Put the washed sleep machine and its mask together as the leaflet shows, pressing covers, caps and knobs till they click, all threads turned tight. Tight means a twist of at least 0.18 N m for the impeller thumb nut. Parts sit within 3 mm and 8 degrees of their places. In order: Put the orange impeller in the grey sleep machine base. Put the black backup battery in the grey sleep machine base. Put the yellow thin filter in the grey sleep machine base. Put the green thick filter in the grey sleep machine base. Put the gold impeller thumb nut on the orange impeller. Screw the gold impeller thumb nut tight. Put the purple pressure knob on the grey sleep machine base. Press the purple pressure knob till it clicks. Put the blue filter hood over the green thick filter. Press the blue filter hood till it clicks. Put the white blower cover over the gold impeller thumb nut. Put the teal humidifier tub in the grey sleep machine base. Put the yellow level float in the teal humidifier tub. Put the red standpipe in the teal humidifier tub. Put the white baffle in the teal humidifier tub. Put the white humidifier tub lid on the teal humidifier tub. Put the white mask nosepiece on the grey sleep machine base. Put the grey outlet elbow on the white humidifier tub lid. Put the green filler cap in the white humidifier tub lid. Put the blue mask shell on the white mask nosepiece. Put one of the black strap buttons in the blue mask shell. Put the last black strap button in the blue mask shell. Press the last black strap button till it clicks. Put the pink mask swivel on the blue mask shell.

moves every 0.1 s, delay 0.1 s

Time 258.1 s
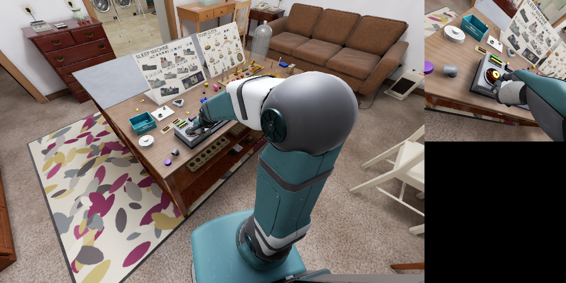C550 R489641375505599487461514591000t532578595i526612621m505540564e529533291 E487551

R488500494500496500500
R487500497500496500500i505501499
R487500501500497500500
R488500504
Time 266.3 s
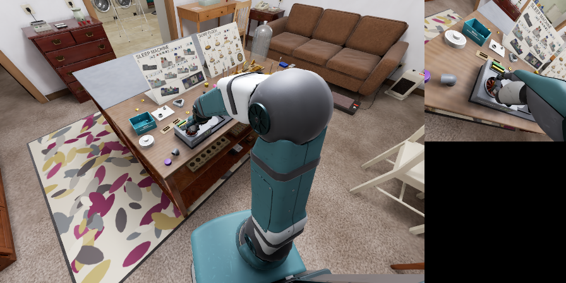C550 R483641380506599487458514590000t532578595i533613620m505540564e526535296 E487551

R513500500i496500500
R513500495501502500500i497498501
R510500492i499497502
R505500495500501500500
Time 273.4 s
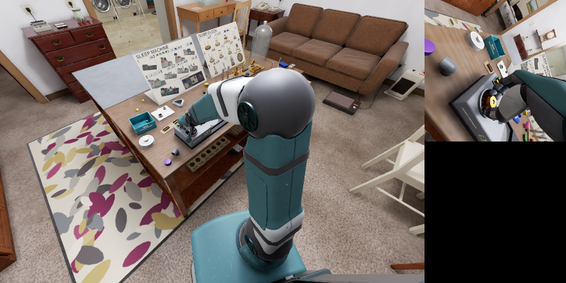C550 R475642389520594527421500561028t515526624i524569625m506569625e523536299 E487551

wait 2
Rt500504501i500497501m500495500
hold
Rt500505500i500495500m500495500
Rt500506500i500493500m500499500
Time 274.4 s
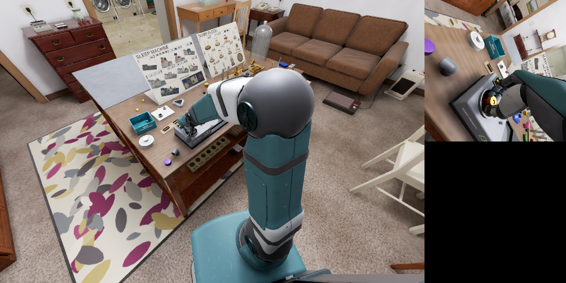C550 R475642389520594527421500561020t515530625i524564626m506565626e523536300 E487551

R501500500498503501500
R501500501496507504500t501514496i499493498m499492497
R501499502493513508500
R502499502490519511500t501515496i499492498m499491497
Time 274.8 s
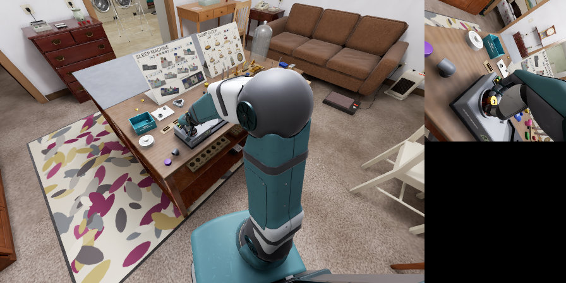C550 R476643389519595523424500565017t515531624i524563625m507564625e523536300 E487551

R503499503488523513500
R503499503489525514500t501516495
R503500502491525515500t501517494i498491497m500490496
R504500501493525516500t501519493
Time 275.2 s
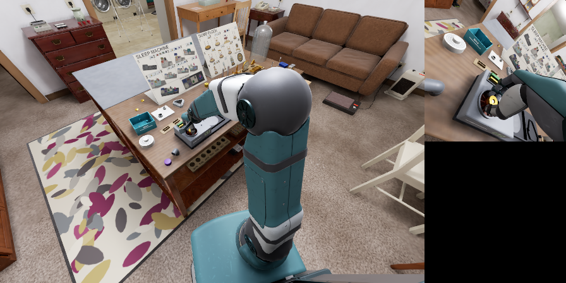C550 R476642389505600503448500586017t516531624i524563625m506564625e523537301 E487551

R504500501494525517500t501519494
R504501500495525518500
R504501500497521516500
R504501499498516513500
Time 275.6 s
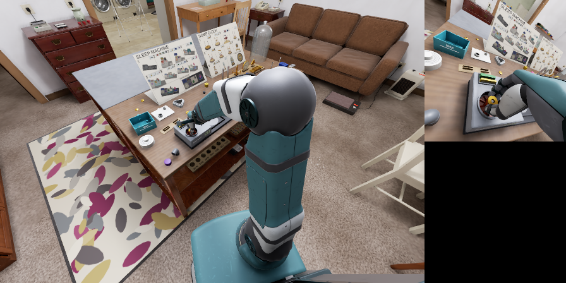C550 R476643389479598497483500599017t516531624i524562625m506564625e524536301 E487551

R503501499499510508500
R502500500500504504500
R501500500500501501500
hold
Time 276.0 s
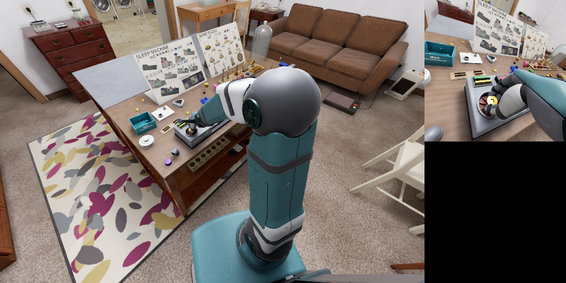C550 R476643389466594500500500600017t516531625i524563625m506563624e525536300 E487551

hold
Rt500510497i499496499m500496499
Rt500501500i500501500m500499500
Rt500498500i500502500m500502500
Rt500496500i500504500m500504500
Rt499496500i500504500m500505500
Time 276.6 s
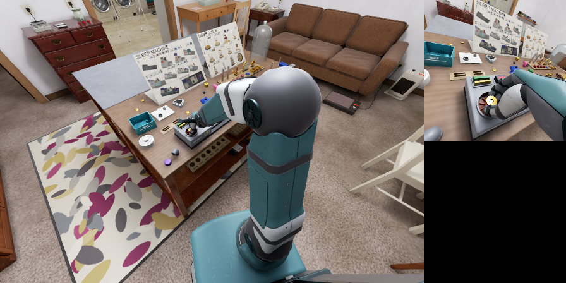C550 R476642389466594500500500600021t517528625i524565625m506564624e525536300 E487551

R500500499
hold
Rm500504501
R499500500500495496500
R497500500501487490500t500499500
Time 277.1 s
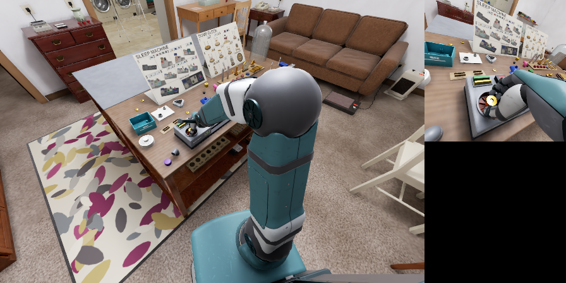C550 R476642389466594500500500600027t516526625i524568625m506567624e525536300 E487551

R496500500504477483500
R495500500506468476500t500498500
R495500499510462474500m500502500
R495500497514460475500t499496500m500501500
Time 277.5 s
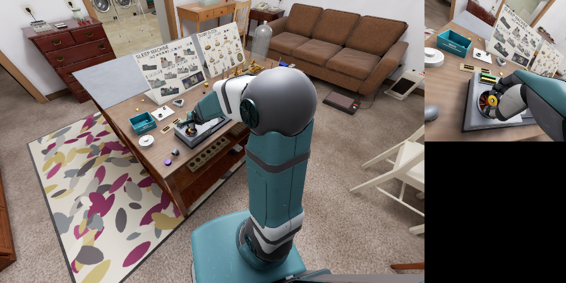C550 R476642389491600498468499595027t517527625i524568625m506570625e524537301 E487551

R496500496515465479500
R497501496514472484500m500497500
R499502497510482490500t499496500
R500501499504492495500t500496500m500497500
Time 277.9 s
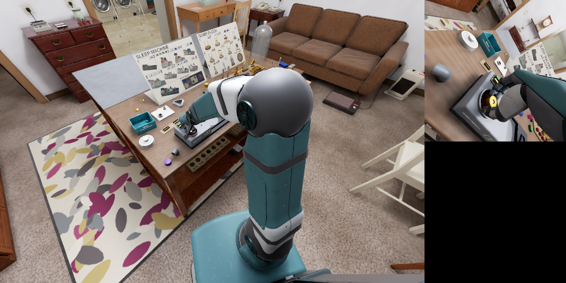C550 R475642389518596522425499566028t516526624i524568625m506570625e523536300 E487551

hold
Rt499495501
hold
Rt498501501i500495500m500496501
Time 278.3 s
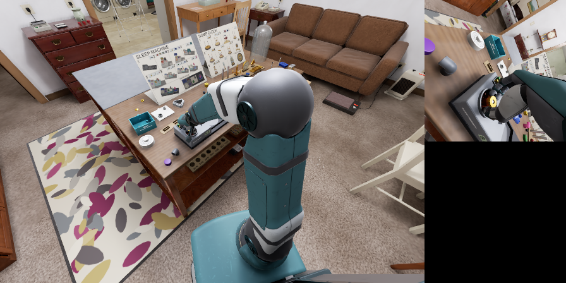C550 R476642389521594527421500561026t517526624i524568625m506567625e523536300 E487551

Rt499503500
Rt499504500i500495500m500495500
Rt500505500i499500500m500500499
hold
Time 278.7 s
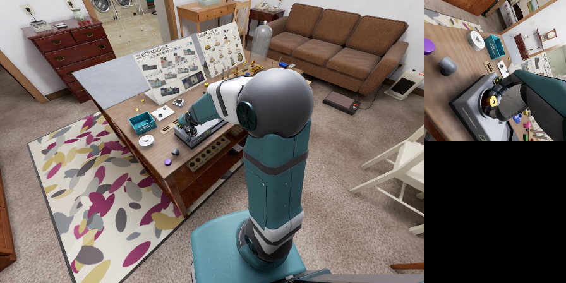C550 R476643389521594526421500561021t515528624i524564626m507564626e523536300 E487551

Rt500505499i499496499m500496499
Rt501511497i499491498m500491498
R500500500t501516494i499488496m499489496
R500500500499503502500i499490497
R501500500496507504500t501517494i498489497m499489496
R501499501492513507500
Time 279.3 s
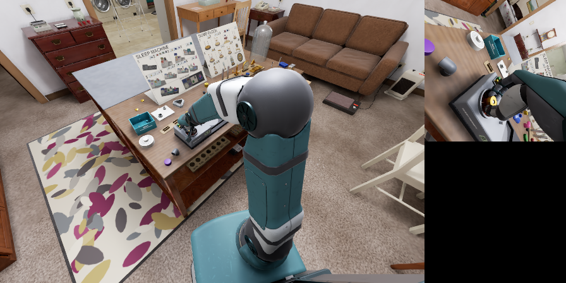C550 R475643389520595526422500562017t515530624i524563625m506563625e523536300 E487551

R502499502490519511500t501515496i498491498m500490497
R503499502489523513500t502517495i499490497m500489496
R503499502489525515500
R504500502491526516500
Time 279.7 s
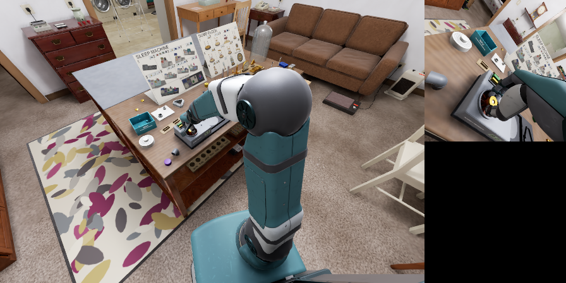C550 R475642389510599509440499580017t515530624i524562626m506563625e523537301 E487551

R505500501492526516500i498491497
R505501500494525517500
R505501500495524518500
R504501499496521516500
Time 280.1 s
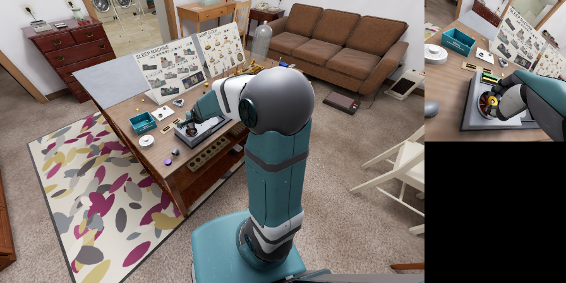C550 R476643389486599497474499597017t515530624i524562626m507563625e524537301 E487551

R504501499498516513500
R503501499499511509500
hold
hold
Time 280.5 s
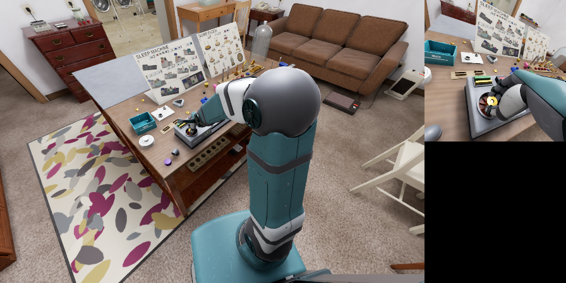C550 R476642389467594500499499600017t515530624i524561626m507563625e525536300 E487551

hold
Rt501509498i499496499m500495499
Rt499500500i500499500m500499500
Rt500498500i500502500m500502500
Rt500496500i500504500m500504500
Rt500496500i500504500m500504500
Rm500504500
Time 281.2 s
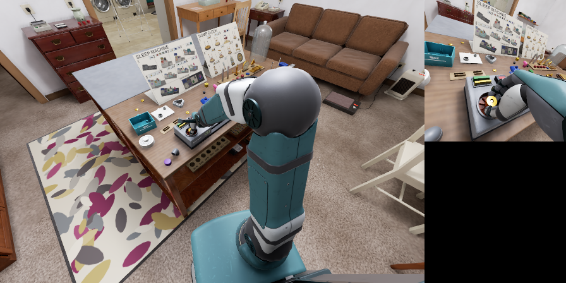C550 R476643389466594500500500600022t515527624i525564626m507565625e525536300 E487551

Rt500499500
Rm500504501
Rm500504501
hold
R499500500500495496500t500498500m499505501
R497500500501487490500
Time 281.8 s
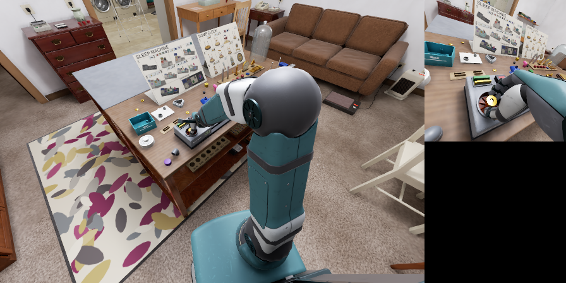C550 R476642389467594500499500600026t515526624i525567626m507567625e525536300 E487551

R496500500503478483500
R495500500506468477500m500504501
R495500499510462474500
R495500497514460475500t499497500
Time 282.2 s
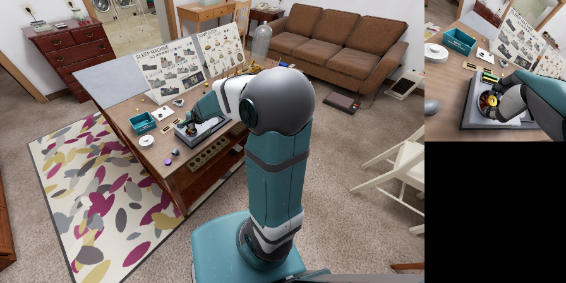C550 R476643389496600499461499592026t515527624i525567626m506569625e524537301 E487551

R496500496515464478500
R498501497514472484500m501500500
R498501498510482490500t499496501m501497500
R499501498
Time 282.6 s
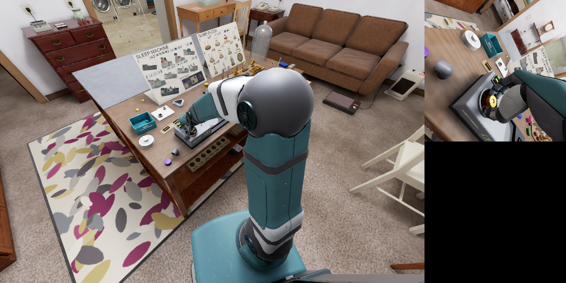C550 R476642389519595524423499564028t515526624i525567626m507571626e523536300 E487551

hold
R500501500500500500500
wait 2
Rt501503500i499492499m499494499
hold
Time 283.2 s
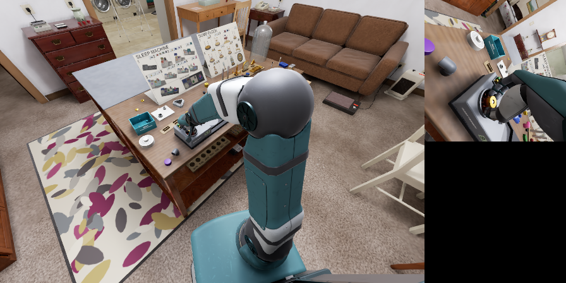C550 R476642389520594527421500561027t514526624i525567626m507568626e523536300 E487551

Rt501504501i499493500m500494500
Rt500503500i499499499m500501500
R501500499t501504499i499495498m500498499
Rt502517495i498489496m499492496
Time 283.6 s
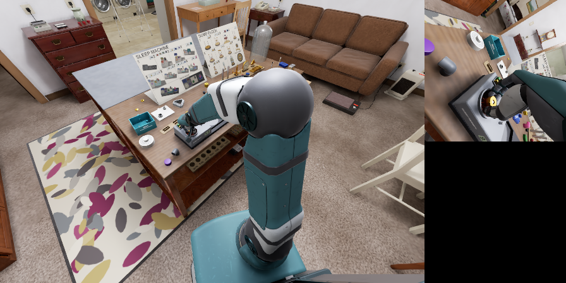C550 R475643389520594527421500561021t515528625i524563626m507565626e523536300 E487551

Rt503527490i497482494m499485494
Rt503530488i497481493m499484493
R501500500499501501500t503530487i496480493m499484493
R501500500498503502500
R501499501497505503500m500484493
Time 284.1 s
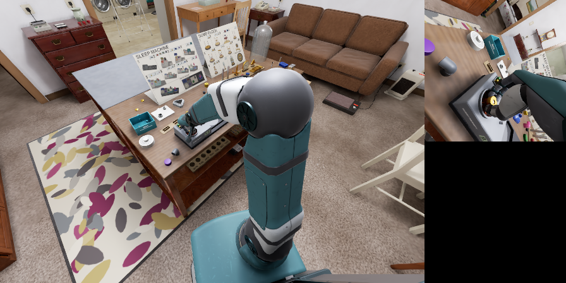C550 R475643389520594526421500562016t515531624i525562626m506563625e523536300 E487551

R502499502495508504500
R502499502494510505500
R502499502494510505500
R503499502495510506500
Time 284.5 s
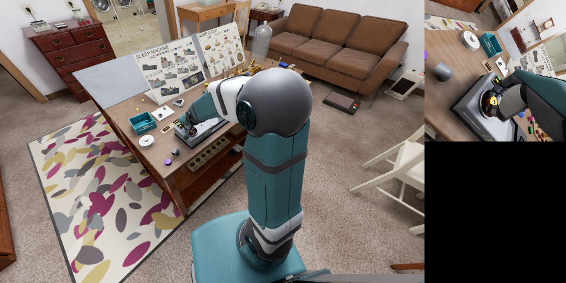C550 R475643389517597518428500570016t514531624i523561626m507563625e523537300 E487551

R503499502495511506500
R503499501495511506500
R503500501495511506500
R503500501496511506500
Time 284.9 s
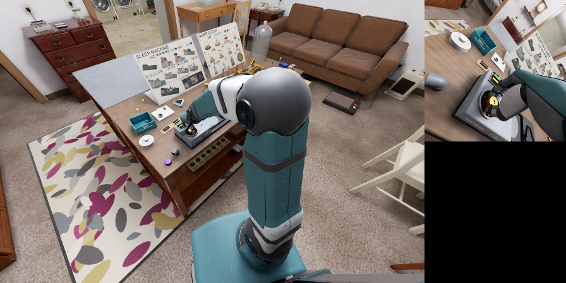C550 R475643389511599509439500579016t513531624i523561626m507563625e523537301 E487551

R504499501496511506500
R504499501496511506500
R504500501496511507500
R504500501497511507500
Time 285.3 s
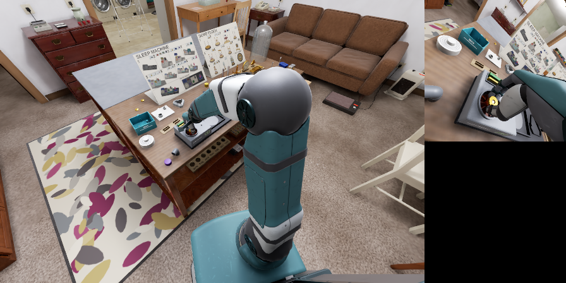C550 R476643389502600502452500588016t513531624i523561626m507563625e523537301 E487551

R504500501497511507500
R504500501497511507500
R504500500497511507500t508530487m498483493
R504500500497511507500
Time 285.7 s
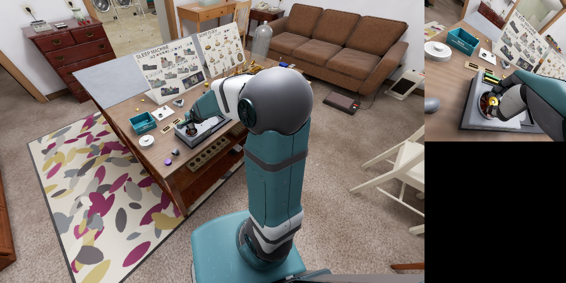C550 R476643389492600498466499594016t512531624i523560626m507563625e524537301 E487551

R504500500497511508500
R504500500498511508500
R504500500498511508500
R504500500499511508500
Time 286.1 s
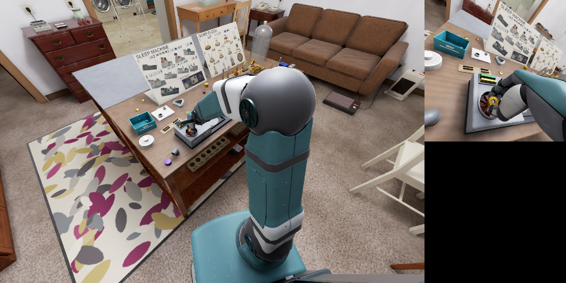C550 R476643389481598497481499598014t511532623i524561626m505563625e524537301 E487551

R504500500499511508500
R504500500499510508500t510528488
R504500500499508506500
R503500500499505504500
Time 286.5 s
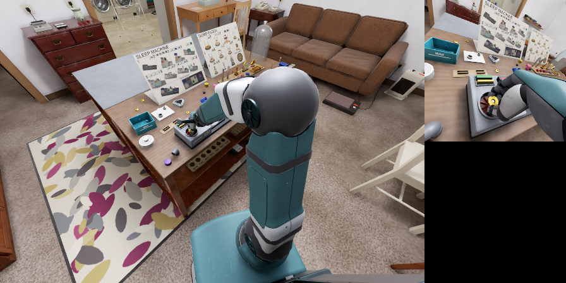C550 R476643389471596499493500600014t511533623i524561626m505563625e525536300 E487551

hold
Rt512528488i497481492
hold
hold
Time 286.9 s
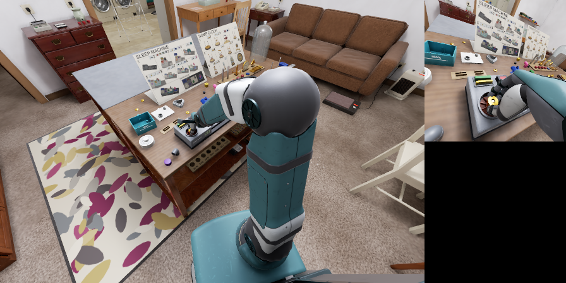C550 R476643389467594499498500600014t512533623i525560626m505563624e525536300 E487551

R502499500t505515495i497491496m500492497
Rt499500500i499500500m499500500
R502499500500501501500t499498500i499502500m500502500
Rt499496500i499504500m500504500
Rt501494500i498509499m500507500
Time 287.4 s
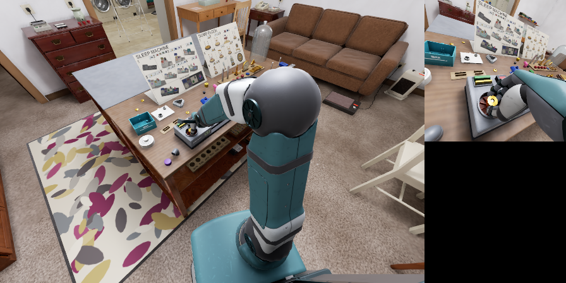C550 R476643389467594500499500600018t511530623i526563626m505564625e525536300 E487551

Rt503494501m501508501
Rt503497501i498505499m501509501
R500501501t503498501i499500500m502509502
R499501501500496496500t502498501
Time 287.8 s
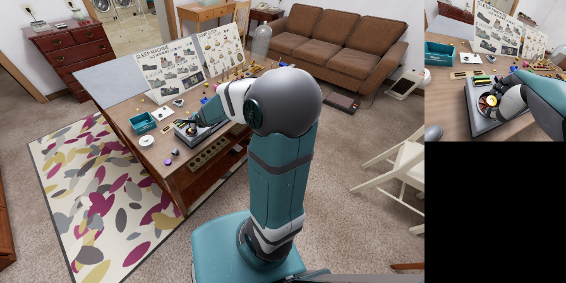C550 R476642389467594500499500600028t514526624i524571625m506568624e525536300 E487551

R497501501501488490500i500498500m501503502
R495500501503478483500t500504500m500500501
R494500500506468476500t500509498i500496499m499497500
R494500499510461474500m499496499
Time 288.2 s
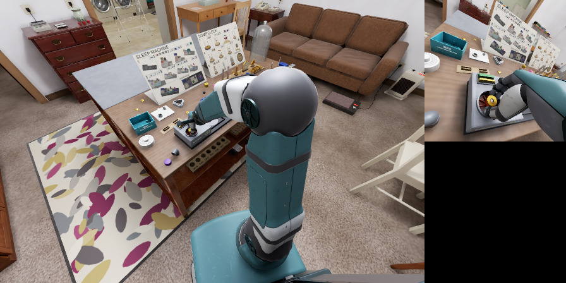C550 R476642389485599498476499597026t516528624i524569625m507569625e524536301 E487551

R495500497514460475500t500496500i500501500m500500501
R496500497515464479500t499493501i500502501
R497500497514472484500t498493501
R498500497510482490500
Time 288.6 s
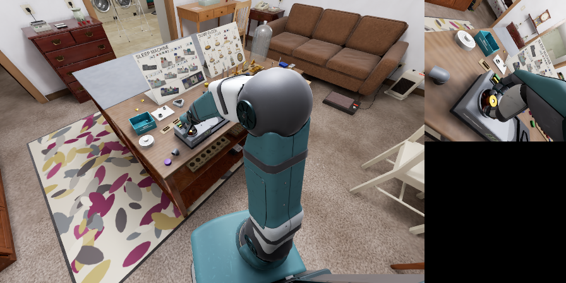C550 R476643389517597518428499570026t516527624i524569625m506568626e523537301 E487551

R499501498504492496500
R500501500
R500501500500500500500t499496501
hold
hold
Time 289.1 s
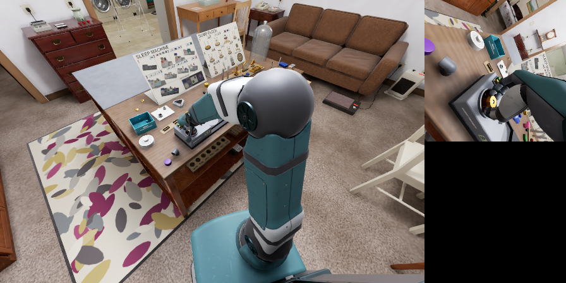C550 R476642389520594527421500561027t515526624i524568626m506569626e523536300 E487551

Rt500504500i500494500m500494500
Rt500505500
Rt500505500i500494500m500494500
Rt500505500i500499499m500499499
Rt501506498i499495498m500495498
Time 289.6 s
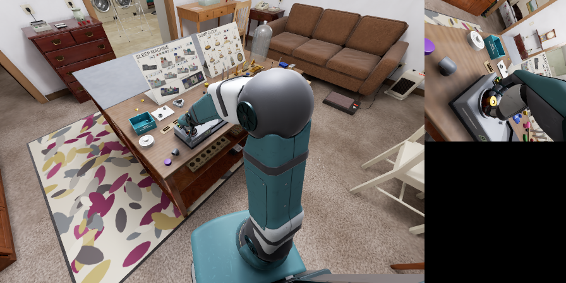C550 R475643389520594527421500561020t515529625i524565626m507565626e523536300 E487551

Rt502518493i498488496m499489495
Rt504529488i497482494m499484493
Rt504531486i497481493m499483492
R500499500499501500500i497482494
R501499500498503502500
R501499501497506503500
